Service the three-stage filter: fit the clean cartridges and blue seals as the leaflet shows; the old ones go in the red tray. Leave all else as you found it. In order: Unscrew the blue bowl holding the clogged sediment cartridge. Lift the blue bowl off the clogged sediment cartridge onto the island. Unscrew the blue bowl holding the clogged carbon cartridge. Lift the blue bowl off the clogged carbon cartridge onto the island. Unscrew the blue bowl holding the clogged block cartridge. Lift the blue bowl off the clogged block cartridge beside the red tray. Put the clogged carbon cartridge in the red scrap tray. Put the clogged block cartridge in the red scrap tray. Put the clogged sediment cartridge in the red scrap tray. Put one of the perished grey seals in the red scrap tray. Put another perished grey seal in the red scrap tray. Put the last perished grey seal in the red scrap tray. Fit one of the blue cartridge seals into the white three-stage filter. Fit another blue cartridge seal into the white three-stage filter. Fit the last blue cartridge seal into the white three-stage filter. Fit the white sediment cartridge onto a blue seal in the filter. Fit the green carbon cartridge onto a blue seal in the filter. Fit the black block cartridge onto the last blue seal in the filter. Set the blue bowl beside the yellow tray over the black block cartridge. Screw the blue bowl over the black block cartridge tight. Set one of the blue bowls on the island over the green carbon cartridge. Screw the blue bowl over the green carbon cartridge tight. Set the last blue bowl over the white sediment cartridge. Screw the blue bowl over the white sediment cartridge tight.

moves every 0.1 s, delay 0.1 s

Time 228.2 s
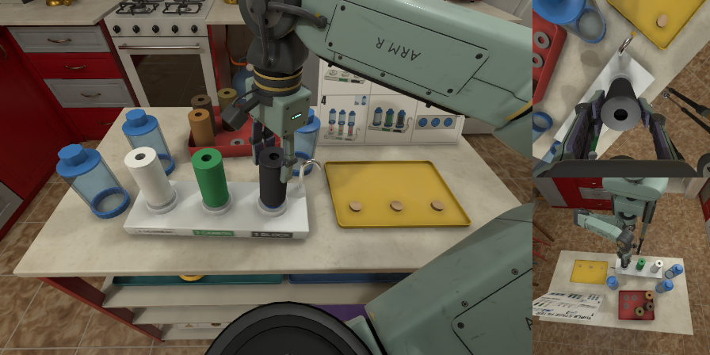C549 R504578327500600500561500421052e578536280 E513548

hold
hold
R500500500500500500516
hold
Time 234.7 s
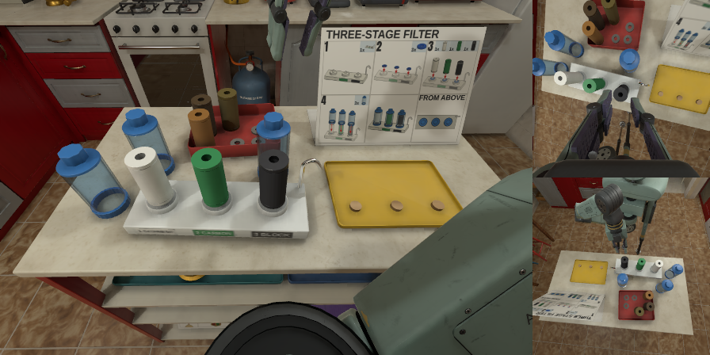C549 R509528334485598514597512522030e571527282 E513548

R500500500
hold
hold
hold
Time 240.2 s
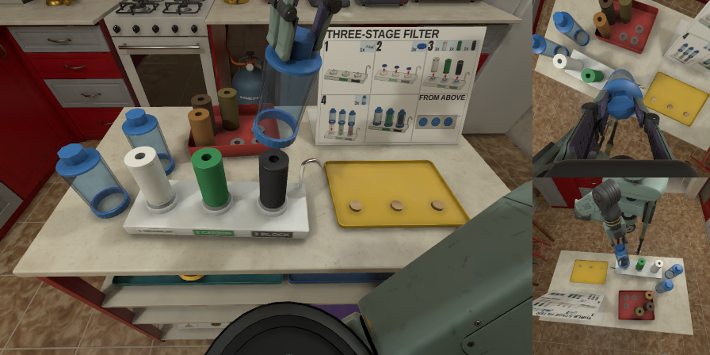C549 R510527329484598514589508546040e573526277 E513548

R500506486499494500500e506506495
R500504494
hold
hold
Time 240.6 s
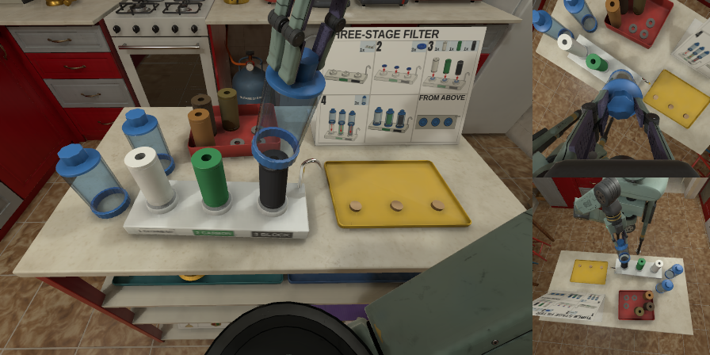C549 R511529322483598512584507554040e576528274 E513548

hold
R497508503498500498500
R493517506496500495500
R490525508495500493500
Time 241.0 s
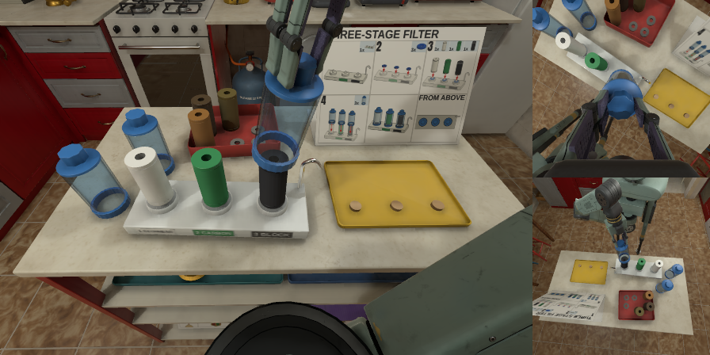C549 R510531323485598510584507554040e576529275 E513548

R488528508495500492500
R488530509494500492500e491495512
R489531508494500492500e491495511
R493532505e499504508
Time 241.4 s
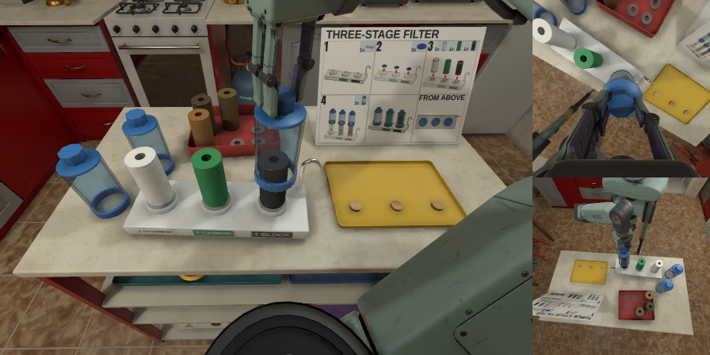C549 R505544327497600501584501554040e572527280 E513548

R498532502e507512503
R501531500e510514500
R500527499e508512499
R500520500
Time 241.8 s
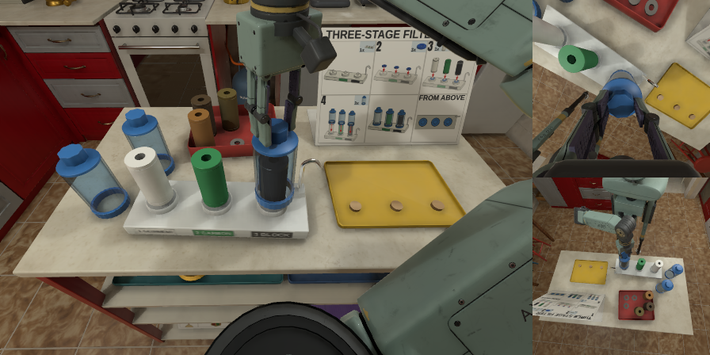C549 R504558327500600500584500554040e573531282 E513548

R500514500
R500509500
R500508500
R500509500
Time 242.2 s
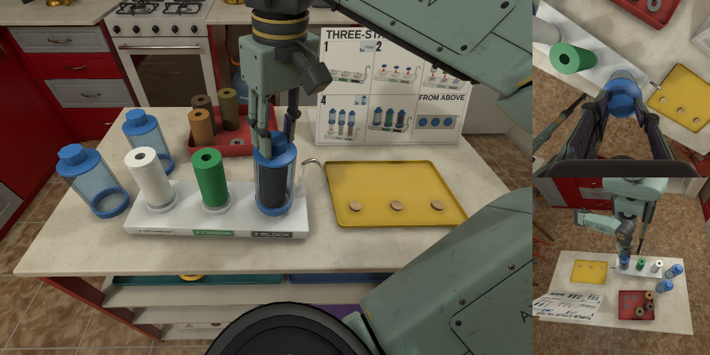C548 R504562328500600501584500554040e575534283 E513548

hold
hold
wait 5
R499505501
R499502502
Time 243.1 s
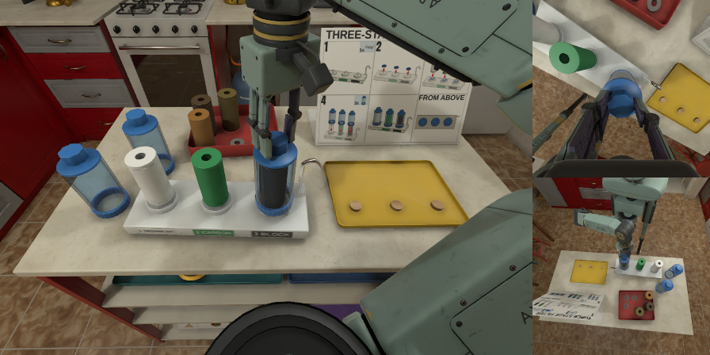C548 R504562327499600501584500554040e576534283 E513548

R499500501
R499498501
R498497500
R498497500
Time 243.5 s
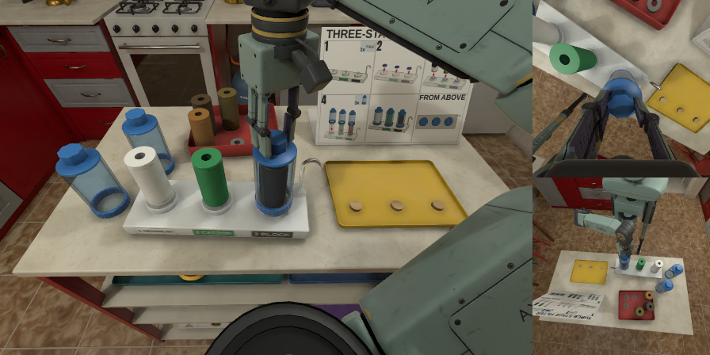C549 R504562327500600500584500554040e575533283 E513548

R499498500
hold
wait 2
R500501501
R500502501
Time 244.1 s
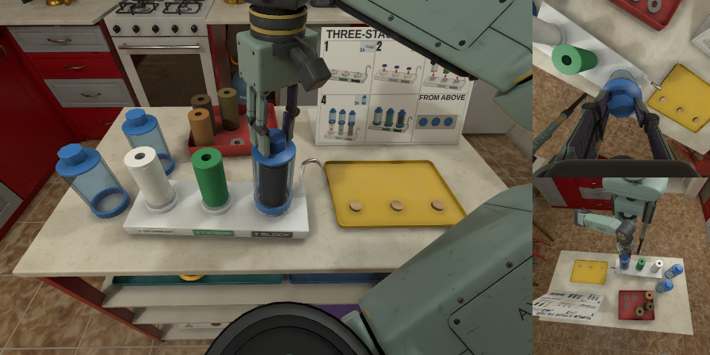C549 R503561327500600500584500554040e575533283 E513548

R500503500
R500503500
R500503500
R500503500
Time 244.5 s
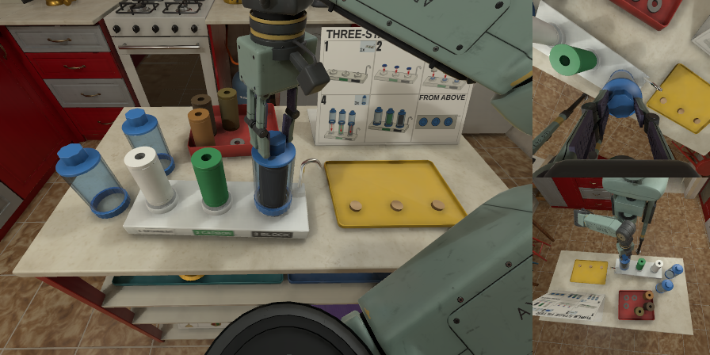C549 R503563328500600500584500554040e575534283 E513548

R500504500
R500504500
R500499500
R499499500
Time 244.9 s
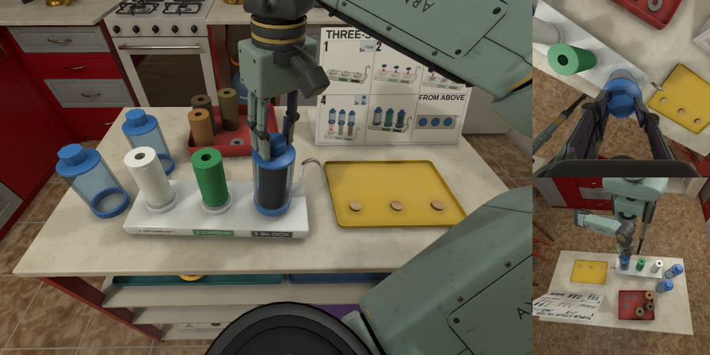C549 R504564328500600500584500554040e575534283 E513548

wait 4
R499500500
R500501500
hold
R500502500
hold
hold
hold
R500502500500502499500
R500502500500513499500
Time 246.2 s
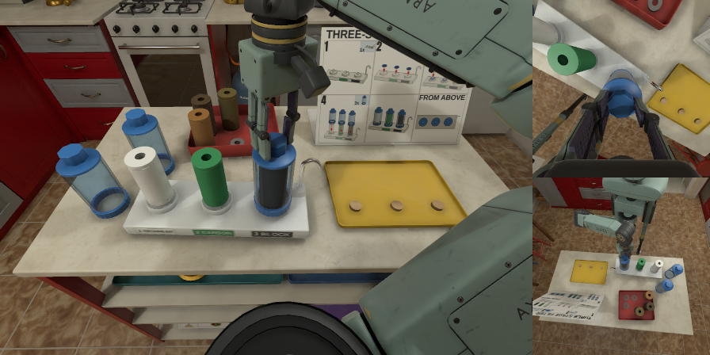C549 R504564328500600500584500554040e576535283 E513548

R500502500500528499500
R500502500500542500500e498489489
R500501500500551500500e499495496
R500501500500555500500e500500501
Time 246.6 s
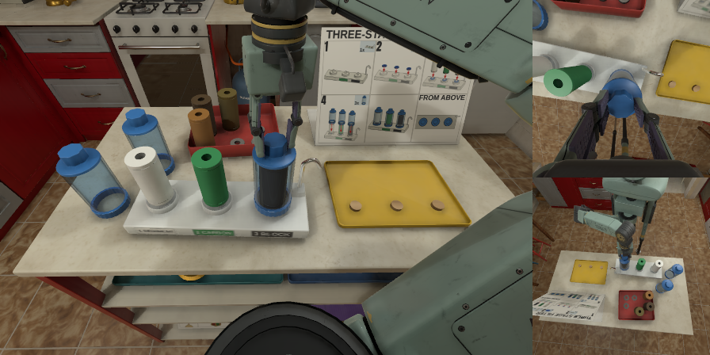C549 R504564328500600500600500509040e575531280 E513548

R500501500499557500500e500502502
R500501500499556500500e499500500
R500501500500557500500e500500500
R500501500500556500500e501502502
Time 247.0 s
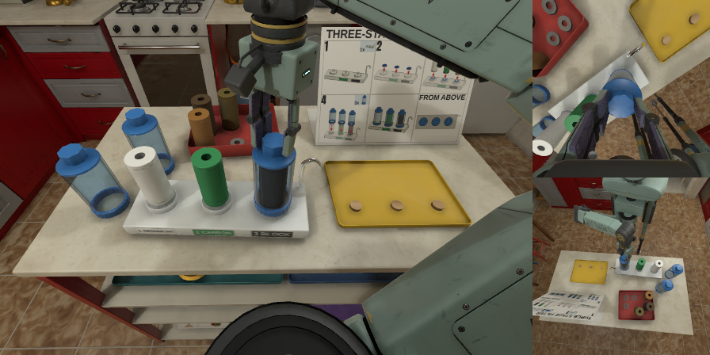C549 R504564328500600500573500432040e575530279 E513548

R500501500500556500500e500499498
R500501500500557500500e499497497
R500501500500557500500e500500500
R500501501500556500500e502504503
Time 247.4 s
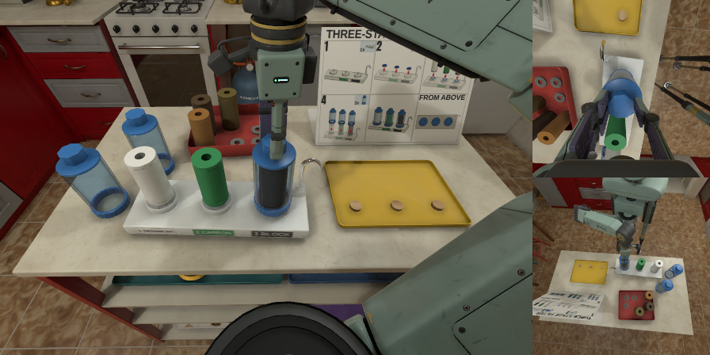C549 R504564328500600500510500400040e575530279 E513548

R500501501500557501500e501501500
R500501500500556501500e500499498
R500501500500556501500e501502500
R501501500500556501500e501504502
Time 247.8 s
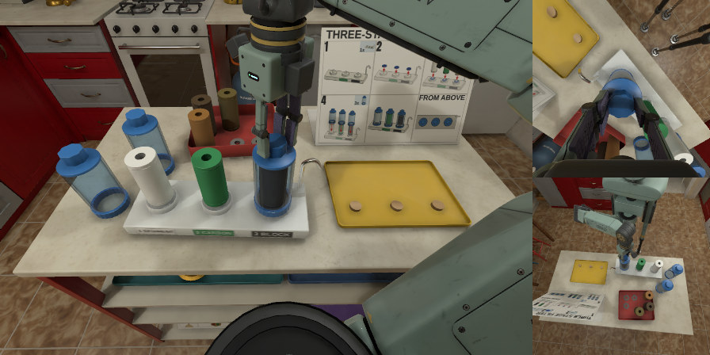C549 R504564328500600500433500426040e575530279 E513548

R501501500500557501500e501501499
R501501500500557501500e501501499
R501501500500556501500e501503501
R501501500500556501500e501500498
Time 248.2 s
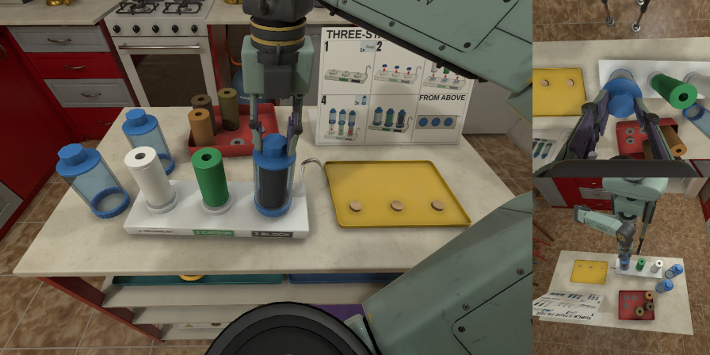C549 R504564328500600500401500511040e575530279 E513548

R501501500500556501500e500499498
R501501500500556501500e501502500
R501501500500556500500e502502499
R501501500501556500500e501500498
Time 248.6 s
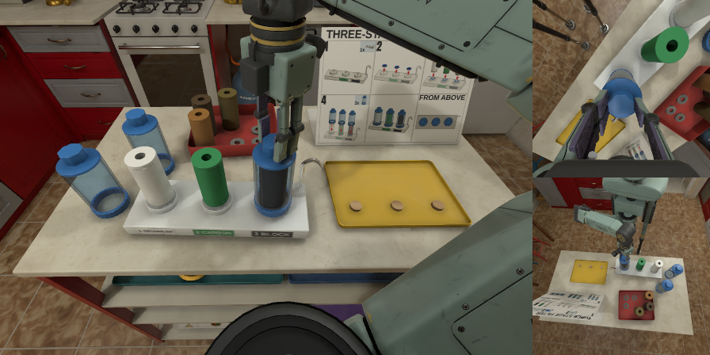C549 R504564328500600500433500575040e575530279 E513548

R501501500501556500500e499492491
R501501500501546500500e499494493
R501501500501536500500e499494493
R501501500501521500500
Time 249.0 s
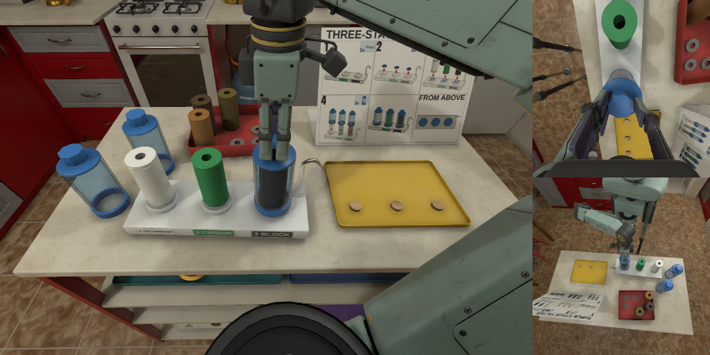C549 R504564328500600500511500599040e574528277 E513548

hold
hold
R500500500500500500500
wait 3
R500500500500500500510
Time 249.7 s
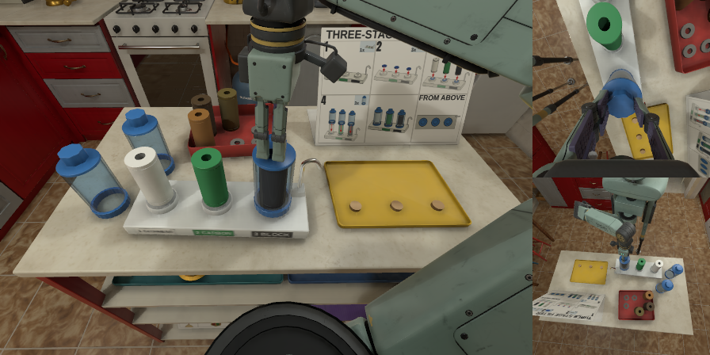C549 R504564328500600500523500597040e574526276 E513548

hold
hold
hold
hold
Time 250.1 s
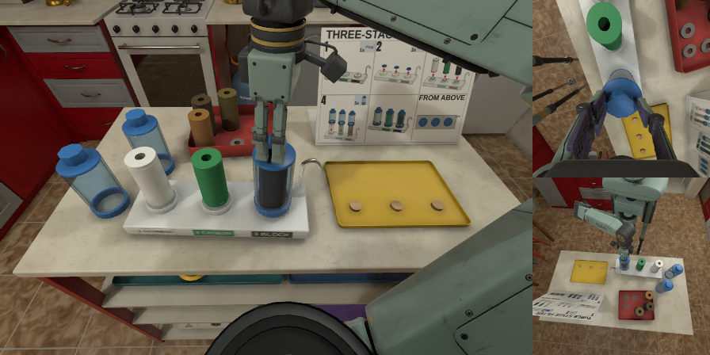C549 R504564328500600500523500597050e574526276 E513548

hold
R500501500500498500500
R500501500501482500500
R500500500501462500500
R500500500500451500500e507531528
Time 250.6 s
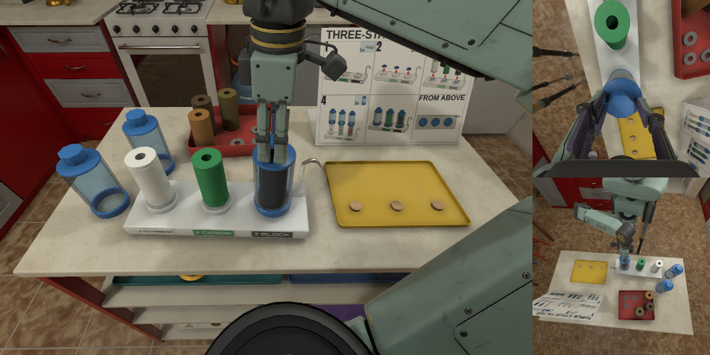C549 R504564328500600500506500600050e574528277 E513548

R500501500500448500500
R500501501500449500500e501518517
R500500500500449499500e499504505
R500500499500449499500e499501502
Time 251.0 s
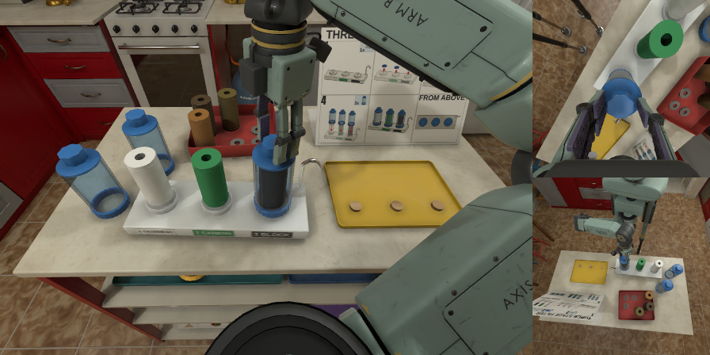C549 R504565328500600500434499576050e576539287 E513548

R500500500500448500500e500499499
R500500501500449500500e500500500
R500500500500448500500e500501501
R500500500500447500500e500500500
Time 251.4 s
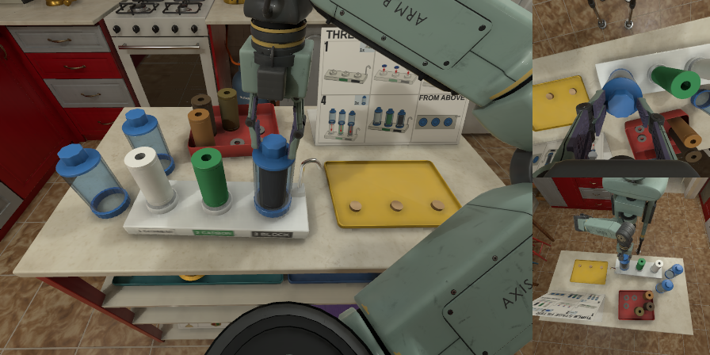C549 R504564328500600500400500510050e576539287 E513548

R500500500500447500500e500501501
R500500500500448500500e500500500
R500500500500449500500e500500500
R500500500500449500500e500500500
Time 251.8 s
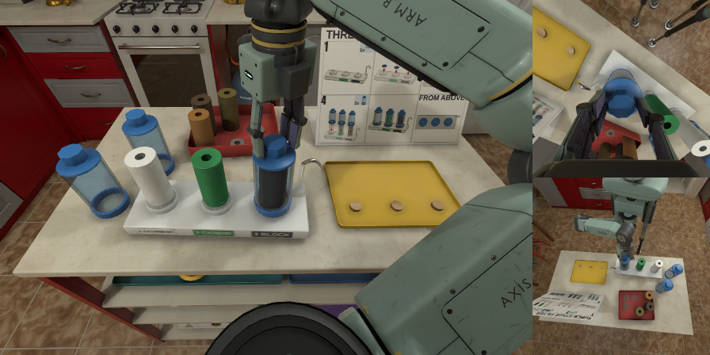C549 R504565328500600500423500436050e576540288 E513548

R500500500500449500500e500500500
R500500500500449500500e500497498
R500500500500449500500e500499499
R500500500500448500500e500503502
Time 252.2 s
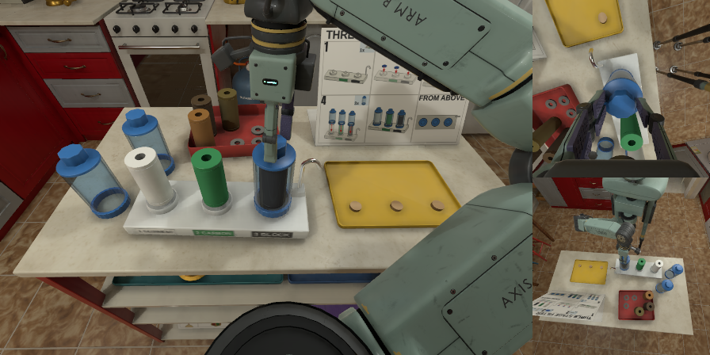C549 R504565328500600500478500402050e576540288 E513548

R500500500500447500500e500502501
R500500500500448500500e500497498
R500500499500448500500e500497498
R500500500500449500500e500501501
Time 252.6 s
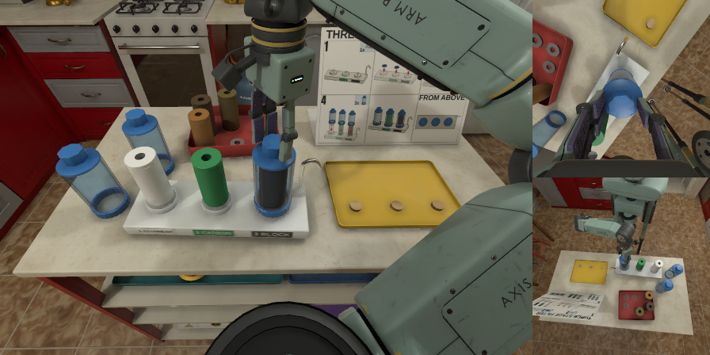C549 R504565328500600500561500421050e576540288 E513548

R500500500500449500500e500500500
R500500500500464500500e500498499
R500500500500486500500
hold
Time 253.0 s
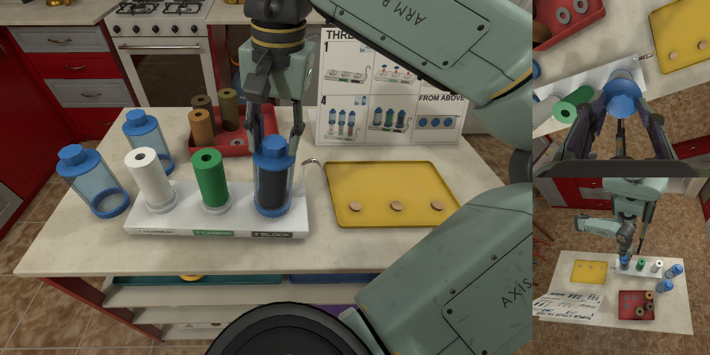C549 R504565328500600499595500469050e576540288 E513548

hold
R500500500500500500480
hold
hold
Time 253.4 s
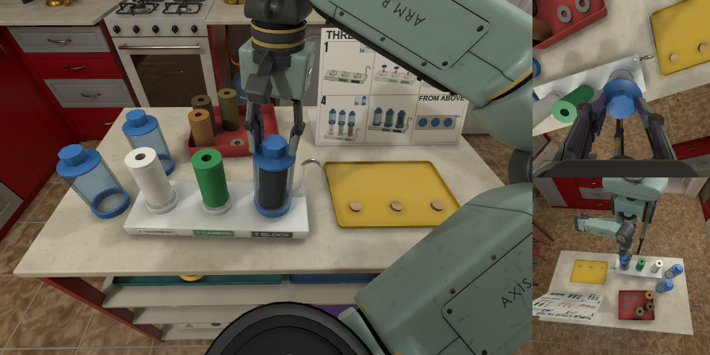C549 R504565328500600499595500469048e576540288 E513548

hold
hold
hold
hold
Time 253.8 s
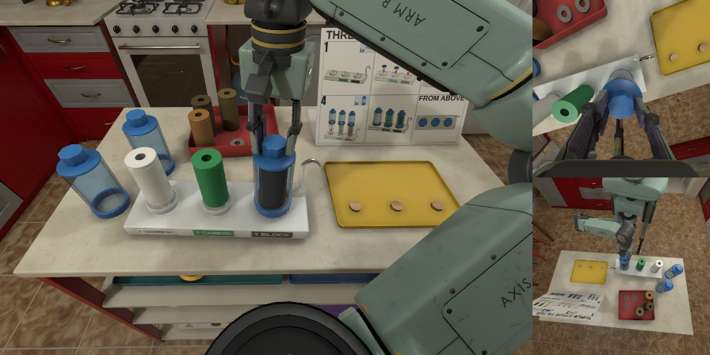C549 R504565328500600499595500469041e576540288 E513548

hold
R500500500500501500500
R500500500500511500500
R500500500500525500500
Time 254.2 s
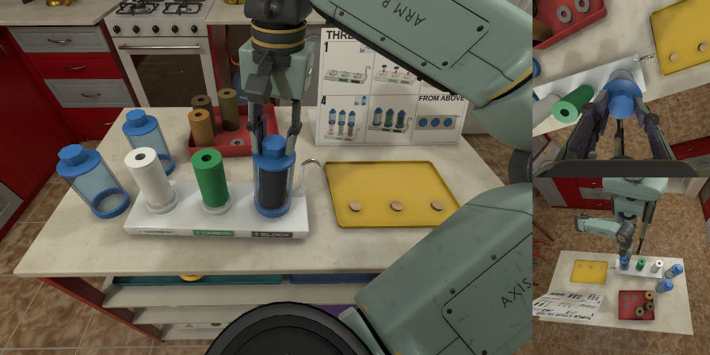C549 R504565328500600499594500467040e576540288 E513548

R500500500500539500500e497476477
R500500500500550500500e497479480
R500500500500554500500e498488488
R500500500500555500500e499496497
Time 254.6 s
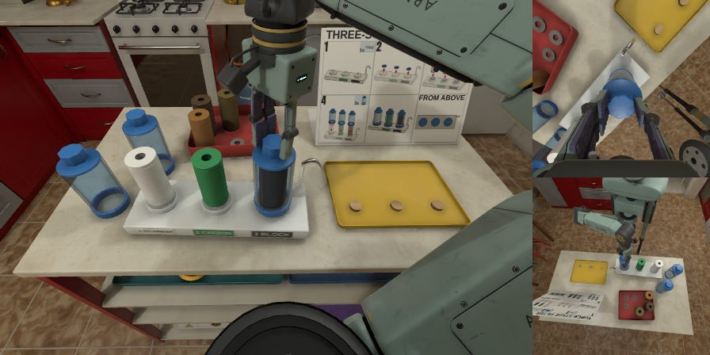C549 R504565328500600499558500419040e575532281 E513548

R499500500500555500500e499497498
R499500500500555500500e499498499
R499500500500555500500e500502502
R500500501500556500500e500502503
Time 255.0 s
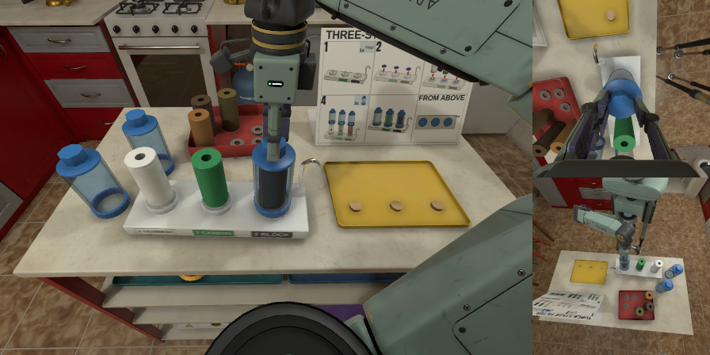C549 R504565328499600500481500402040e575530279 E513548

R500500501500556500500e499500501
R500500501500554500500e499501502
R500500501500554500500e499499500
R500500501500555500500e499498500
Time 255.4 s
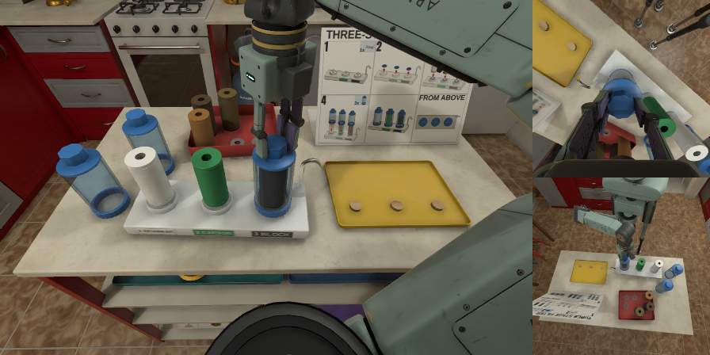C549 R504565328500600500416500447040e575531279 E513548

R500500501500555500500e500501502
R500500501500555500500e499500501
R500500501500555500500e499499500
R500500501500556500500e500500500
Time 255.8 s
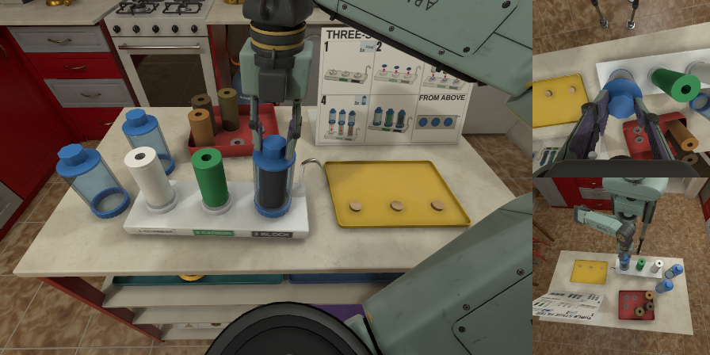C549 R504565328500600501401500515040e575531279 E513548

R500500501500556501500e500500500
R501500501500555501500e501502501
R501500501500554501500e501504503
R501500501500554501500e499495495
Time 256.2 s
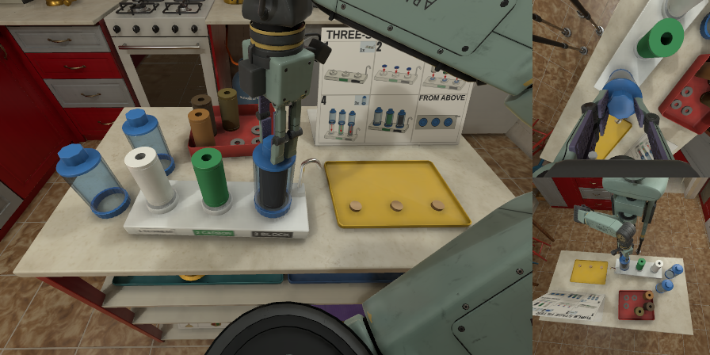C549 R504565328501600500451500587040e575530279 E513548

R501500501500549500500e496485486
R501500500500539500500e498492492
R501500500500524500500e501501500
hold
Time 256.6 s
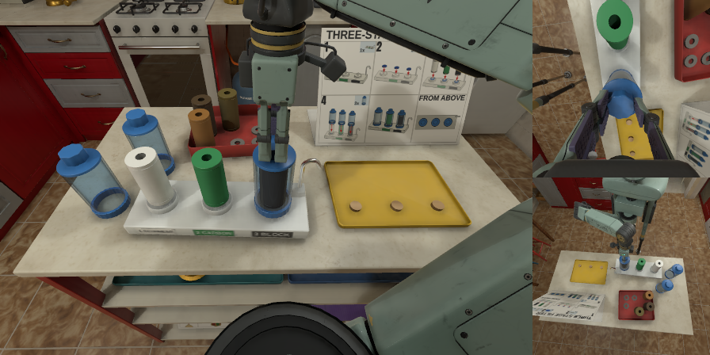C549 R504565328500600500514500599040e574527276 E513548

R501500500500502500500
hold
R501500500500500500510
hold
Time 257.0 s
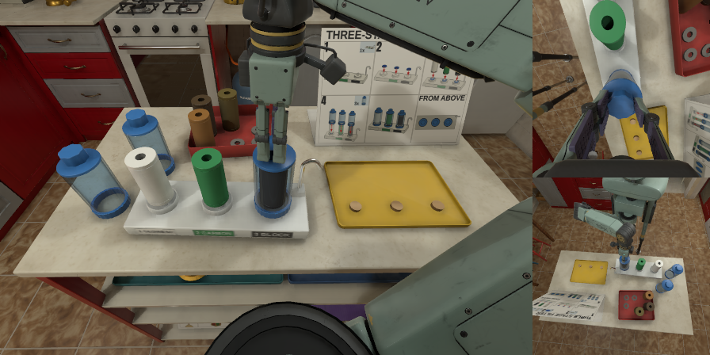C549 R504565328500600500518500598040e574528277 E513548

hold
hold
hold
R499500500
R499500500500498500500
